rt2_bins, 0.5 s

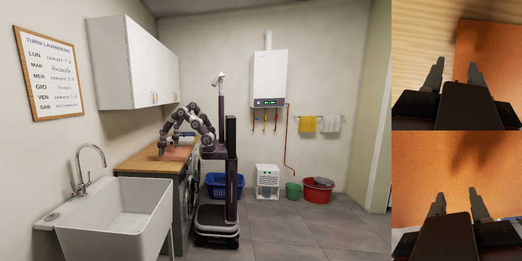R 426 -120 955, 8 -2 -100, 4 -100 2, 46. L 518 105 942, 18 -1 -98, -12 -99 -1, 46. Base. Camera -42 1655 1484, 14 -97 -19, -99 -13 -3

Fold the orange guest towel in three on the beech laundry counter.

0 99 190 126 129 128 124 131 147 126 124 126 124 145 129 128 128 128
